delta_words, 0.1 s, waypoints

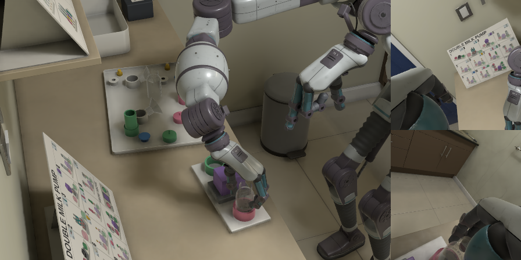R 116 1132 1103, 1 100 -2, 82 -2 -57, 41, tips 22 26 153, 34 87 155, 9 88 155. L 249 800 1023, 0 100 0, 87 0 50, 83, tips 22 14 152, 22 -126 154, 8 -54 93. Base. Camera 1213, -1 64 77, 100 1 0

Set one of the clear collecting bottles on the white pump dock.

R right 0 tipaway 0 close 15t500502499i500498499m500499499 L up 1 tipaway 0 open 1t500500500i500496498m500500501 B500500500
